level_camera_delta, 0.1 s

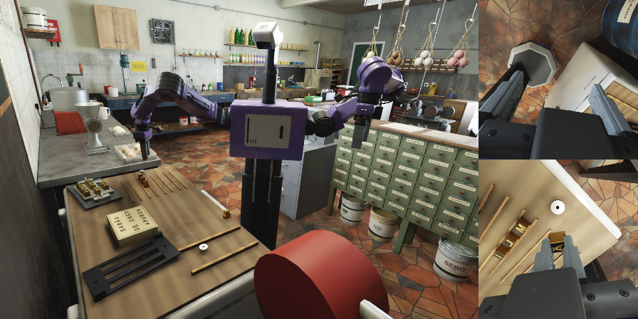R -454 438 1193, 0 100 1, 3 -1 100, 17. L 400 224 791, 0 100 -1, -57 -1 -82, 94. Base. Camera 562, 1 36 93, 100 -3 0

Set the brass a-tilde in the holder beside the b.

R468500461500433500483 L500500500 B500500500
